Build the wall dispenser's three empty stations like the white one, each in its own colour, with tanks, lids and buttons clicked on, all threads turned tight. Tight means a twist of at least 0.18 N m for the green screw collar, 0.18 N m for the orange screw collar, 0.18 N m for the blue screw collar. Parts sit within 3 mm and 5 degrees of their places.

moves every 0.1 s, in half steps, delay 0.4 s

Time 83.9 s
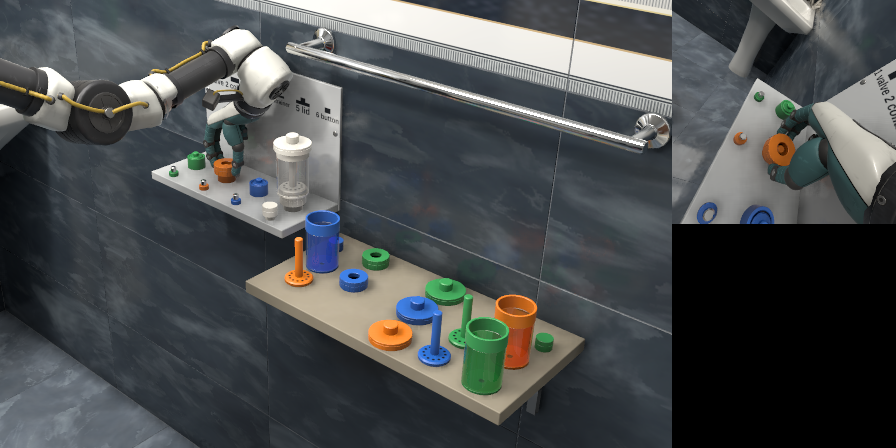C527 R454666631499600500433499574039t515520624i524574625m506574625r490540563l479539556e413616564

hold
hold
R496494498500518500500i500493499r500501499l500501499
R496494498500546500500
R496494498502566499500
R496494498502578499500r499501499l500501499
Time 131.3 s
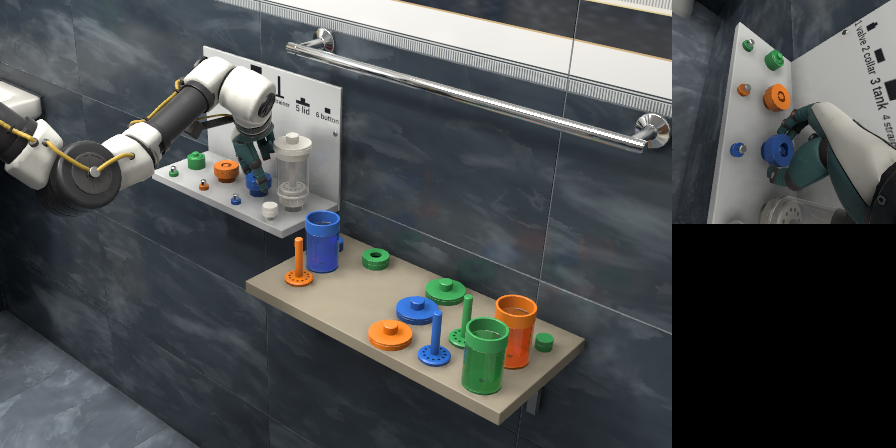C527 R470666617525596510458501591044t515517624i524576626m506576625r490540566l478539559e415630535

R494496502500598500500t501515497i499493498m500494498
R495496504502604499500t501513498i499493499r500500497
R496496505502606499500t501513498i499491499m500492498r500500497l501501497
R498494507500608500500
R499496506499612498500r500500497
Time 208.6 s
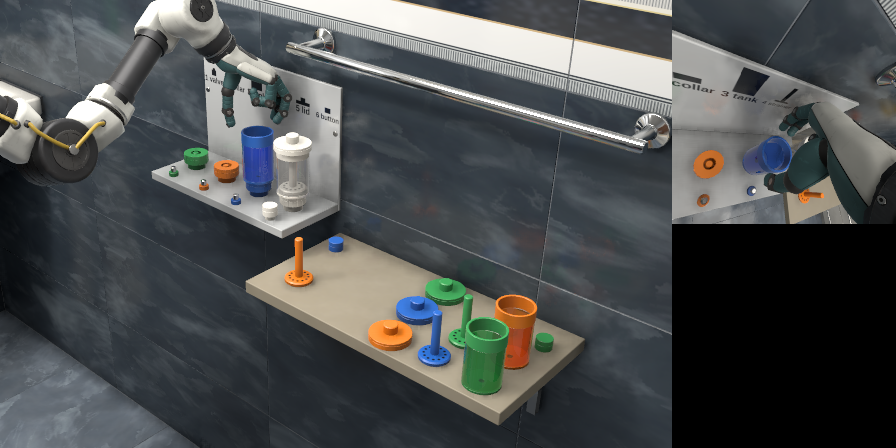C527 R468637619500600500594500535063t515507625i524584625m506585625r490540565l479539559e400629558

R425552547501468502500t500506500i500497500m500497500r500500499l501500500
R439560552500470500500t500498500i500503500m500502500r501500500
R453566561500472500500m500506501r500500501l500500501
R468562560500474500500t500493500
R479550549501480502500
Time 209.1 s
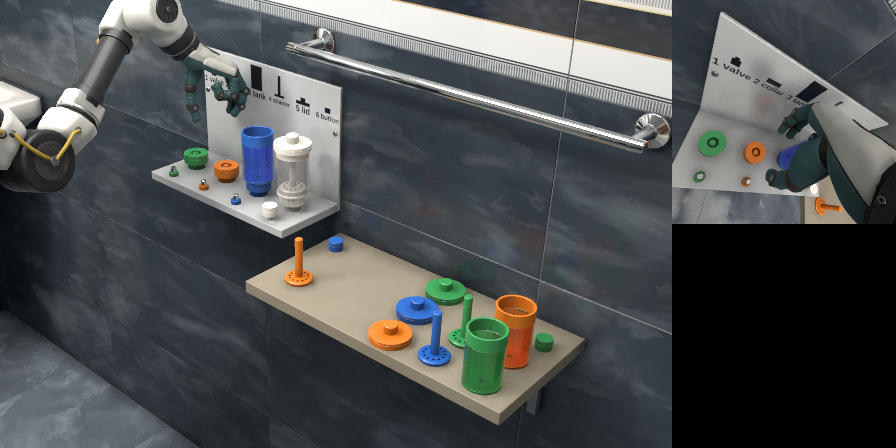C527 R449640630501600500583500556049t515515624i524578625m506579625r490540566l479539559e389636563

R487532533503486500500
R494514515502494499500
R497500502
hold
hold
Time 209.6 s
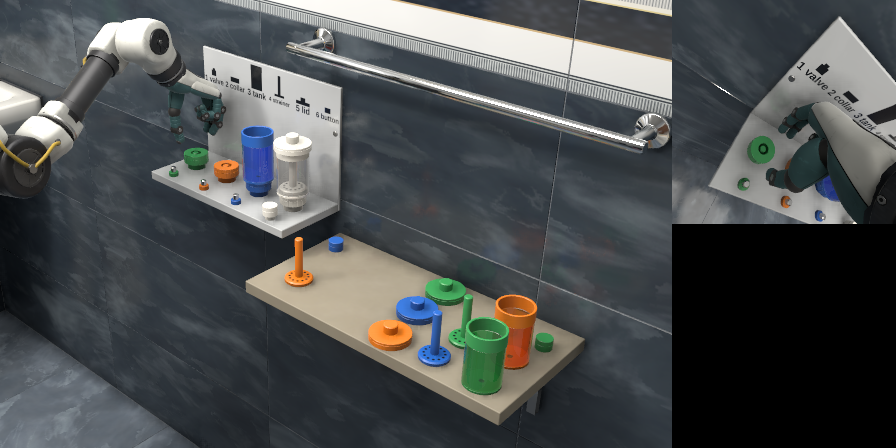C527 R438656644500600500568500574054t515512624i524581625m506581625r490540566l479539560e378640568

R497512500
R497528500
R498540497
R498536497
R497522500
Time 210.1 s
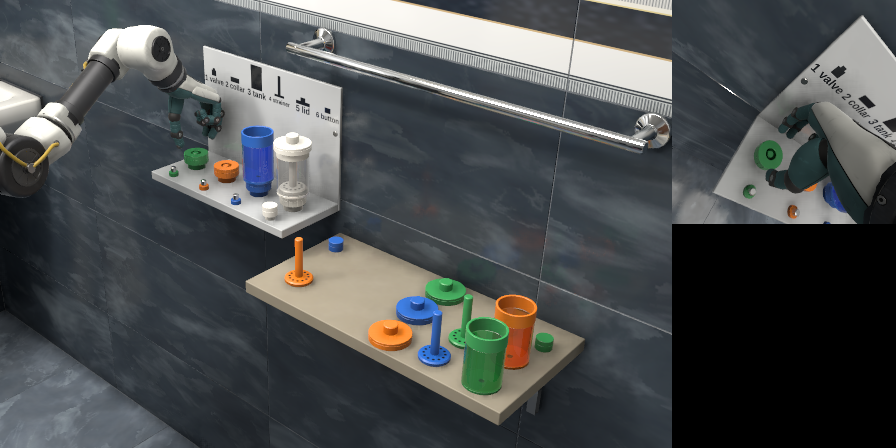C527 R438658645500600500566500576054t515512624i524581625m506581625r490540566l479539560e377640568

R497506500
hold
Rt500506500i500494500m500494500
Ri500489500m500489500
Rt500506500
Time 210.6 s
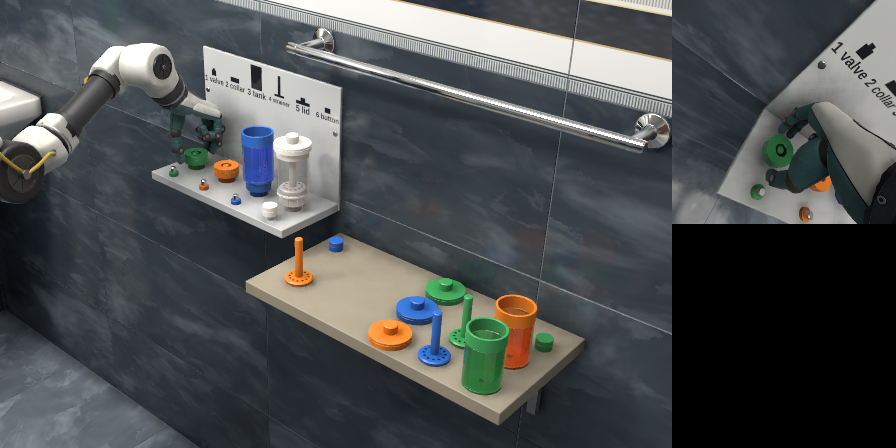C527 R438666645500600500566500576054t515512624i524581625m506581625r490540566l479539560e376641566

R497498500t500504500i500495500m500495500
Rt500504500i500502500m500501500
Rt501514498i499493499m500493498r500500499l500500499
Rt502529492i498485497m499485495r500500497l500500497
Rt504540485i498477493m499478491l501500497
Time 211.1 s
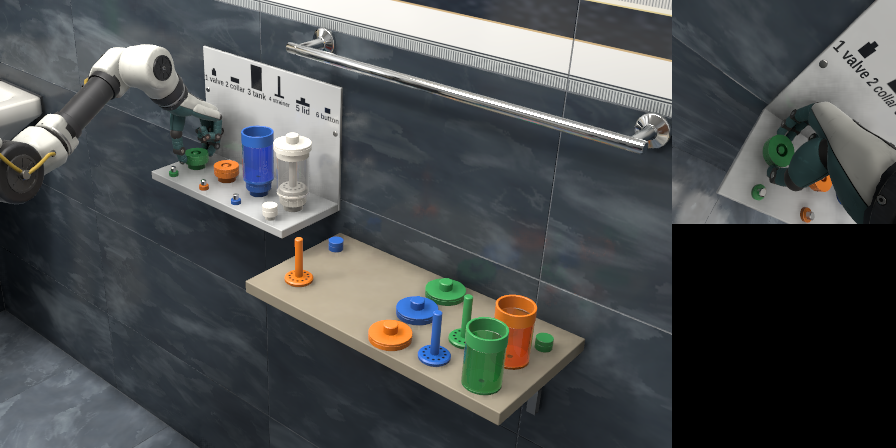C527 R438666645500600500566499575042t515517624i524574625m506574626r490540566l479539560e376641566

Rr500500497
Rt505540485i498476493m500477491r500500497l501501498
Rm500478492l501500498
Rt505539485i497477494r500500497l500500498
Rt504535488i497480495m499481494r500500497l500500498
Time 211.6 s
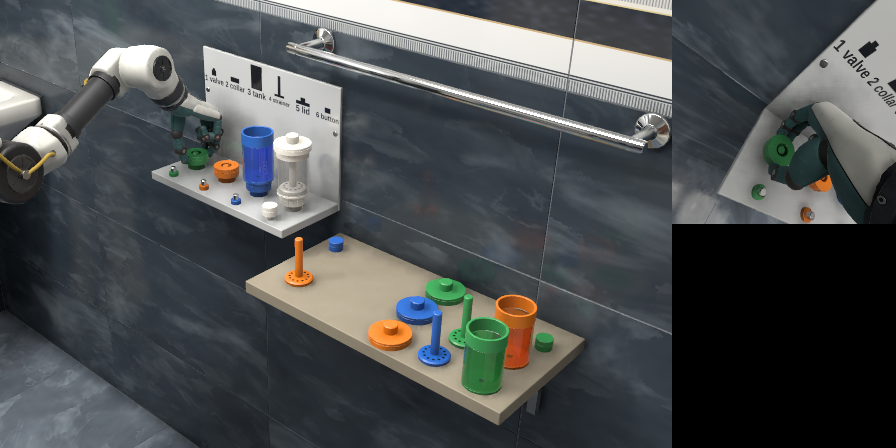C527 R438666645500600500566499575037t514521624i524573625m506573625r490540563l479539557e376641566

Rt503529491i497484496m499484495l500500498
R497496500500508500500t503521494i498487497m500488496r500501497l500501498
R497496500500524500500t502517496i498489498m500490497l500501498
R496496498500536500500t503515497i498490498m500491497
R496496498500542500500t505519496i498489498m500489497r500501499l500501499
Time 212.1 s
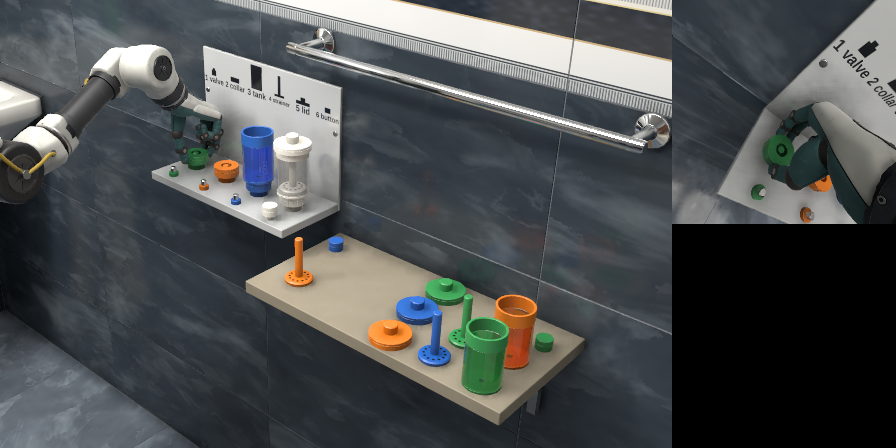C527 R438666645500600500566500575037t515520624i525572625m506572625r490540560l479540554e376641566

R498496497500544500500t508526493i498486496m500485495l500501499
R498496497499544498500t510536489i497481495m499479493r499502499
R499496496499536498500t509539486i497480494m498476491
R500496493t509540485
Rt510538487i497482495
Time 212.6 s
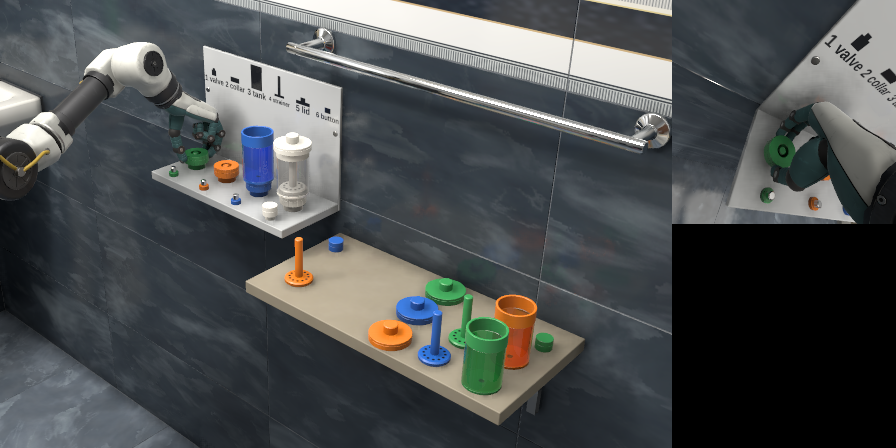C527 R438666646500600501579500561038t511519624i524572625m506574626r490541557l478541552e372641569

Rt511533489i497485496m499480493
R501496492497504500500t511527493i497488497m499483495
Rt511520495i497491498m499486496r500501499
Rt511514497i498494498m499488496
Rt508509499i498496499m499492498
R501498492500500500500t501503500i500498500m500497500r500499500
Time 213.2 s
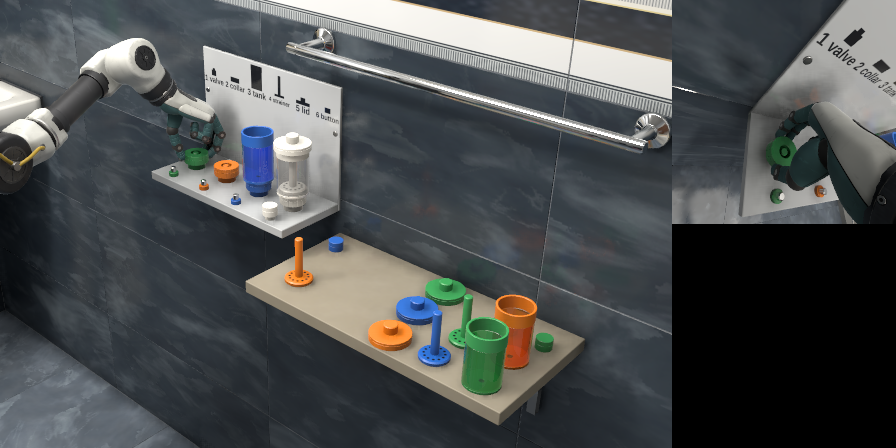C527 R437666647500600501590499543036t511521624i525570625m507574626r490542556l478542551e370640573

R501498492500498500500t497499500i500501500m500501500
Rt497498500i500502500m500503500
R500498493497500500500t497496500i500504500m500505500
Rt500490500i499510500m499509499r500498503l500498504
R499496498t502493500i498510499m499506499r500499506l500499503
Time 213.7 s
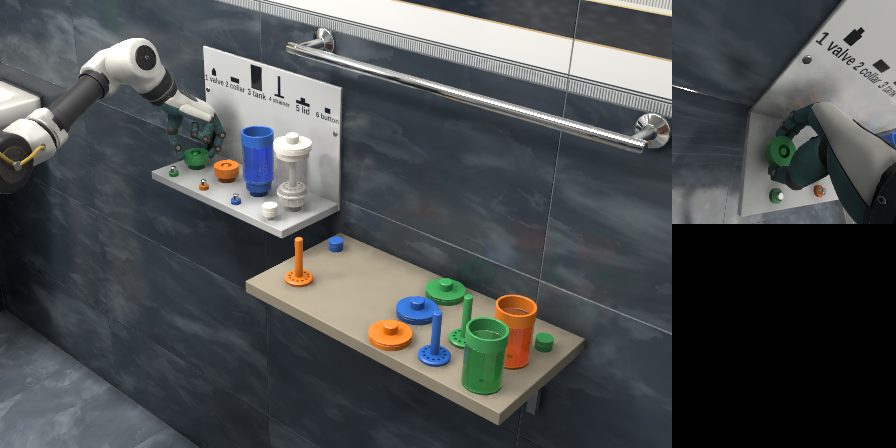C527 R438666646500600501590500543039t515519624i525571626m508575626r490543556l478542551e370640573

Rt503496500m499501499r500499505l501498506
R497490500t502496500i499505500m499502500l501499504
R498472494t501494500i500505500m500504500r500500502l500500503
R501454482502504499500m500505500r500500502l500500502
R507450454502512499500r500500502
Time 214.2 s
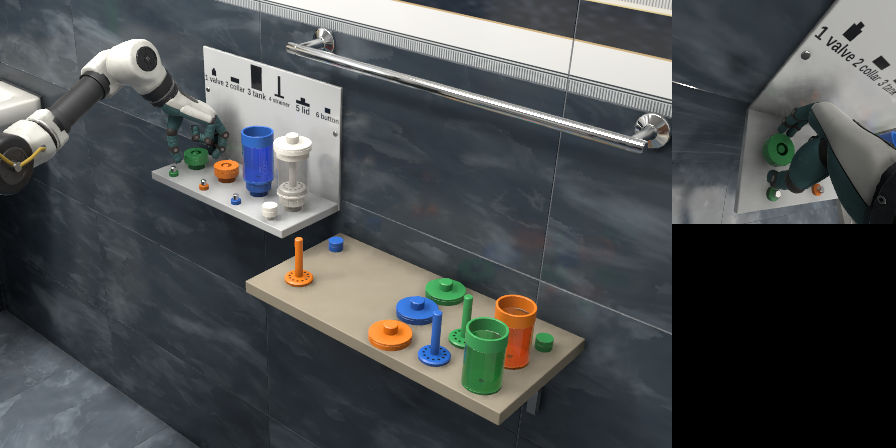C527 R438666645500600500590500544057t513511624i524582625m507584626r490541560l478540554e370640572

R512460423500520500500r500500502
R515472401498526501500r500500502l501500501
R517480391500528500500r500500502
R522486385500524500500l501500501
R525490385500518500500r500500501
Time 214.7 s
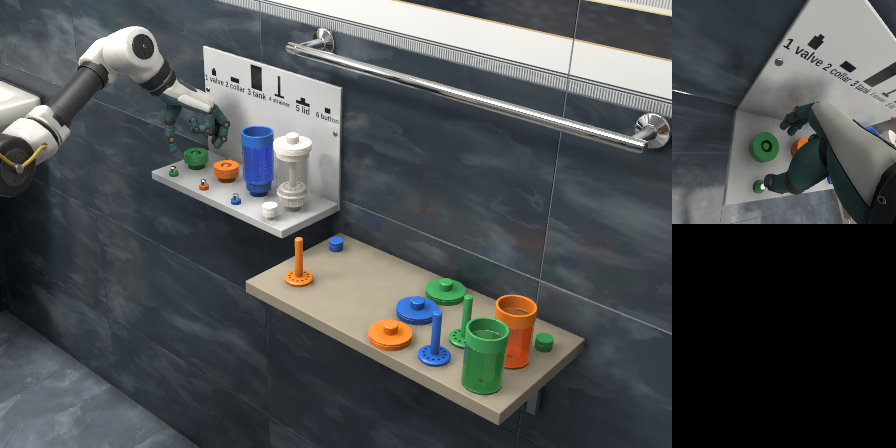C527 R439659639500600501592499539067t515505624i524588625m506588625r490541563l478539558e371640571

R535492388498510501500
R542494394
R559498407
R572502417
R584504423
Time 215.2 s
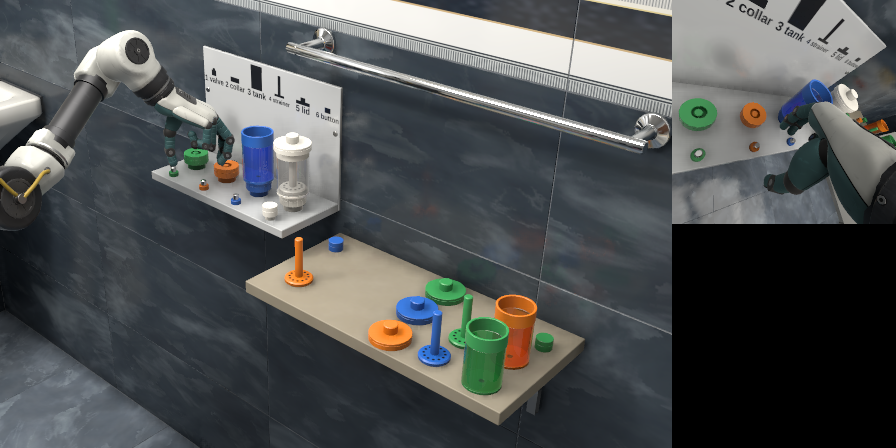C527 R445656612500600501598499520068t515505624i524588625m506588625r490541566l479539559e379646551

R588504427
R592504429
R592504429
R594506428
R589504432
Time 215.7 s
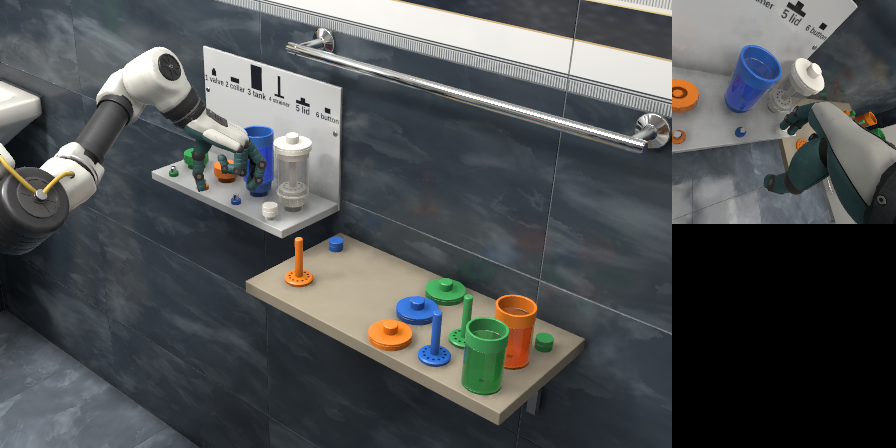C527 R462657590500600500598500520068t515505624i524588625m506588625r490541566l479539559e400634518

R575502443
R557500456
R529500475
R510498490
hold
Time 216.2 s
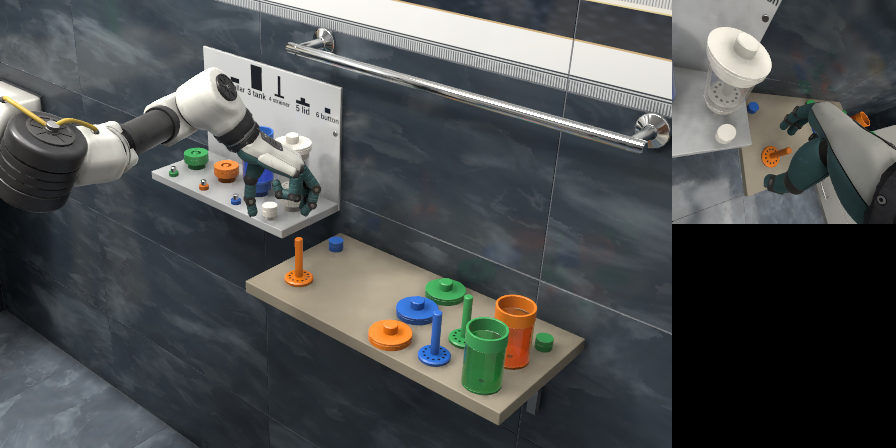C527 R485659572499600500598501520068t515505624i524588625m506588625r490541566l479539559e415607499

R497496500
hold
B500499500
B499495500
B497489500
B495483500
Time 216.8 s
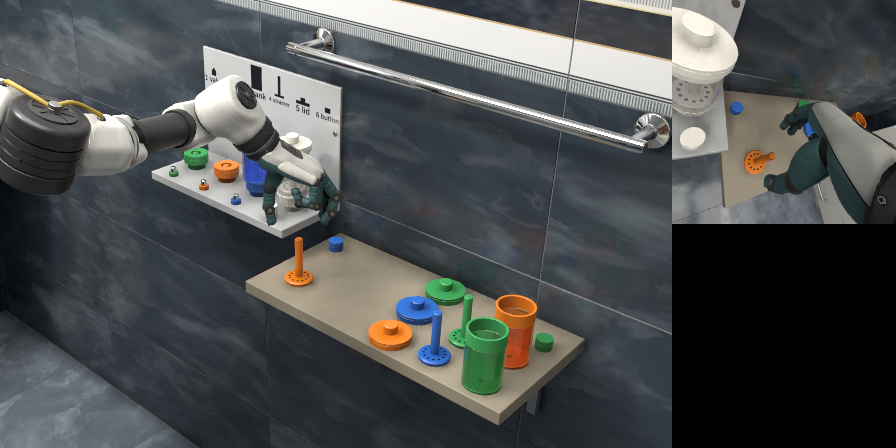C527 R491660568500600500598500520068t515505624i524588625m506588625r490541566l479539559e417601498

B493478500
B492473500
B491468500
B490465500
B490463500
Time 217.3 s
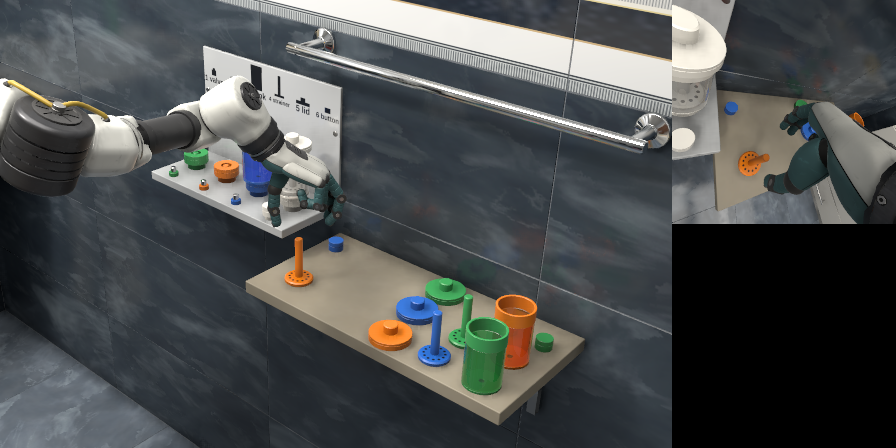C527 R494659566500600500598500520068t515505624i524588625m506588625r490541566l479539559e421601495

B489461500
B489461500
B488460500
B488459499
B489462499
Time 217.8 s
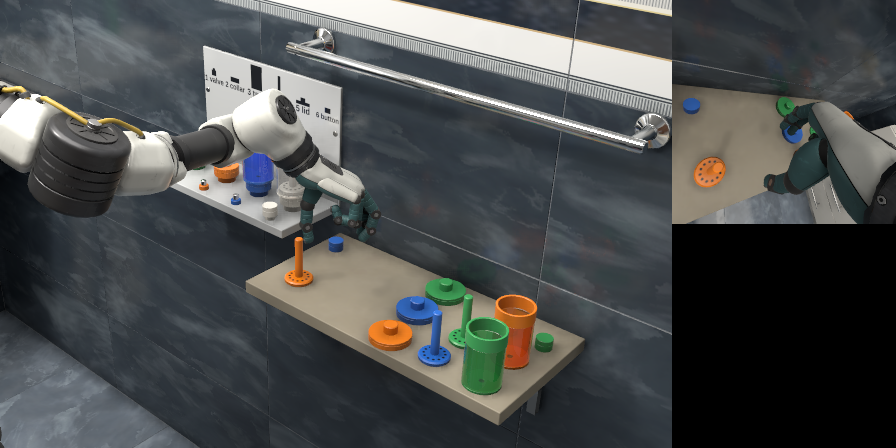C527 R508660553500600500598500520068t515505624i524588625m506588625r490541566l479539559e434601483

B490464500
B491467500
B492471500
B493475500
B494480500
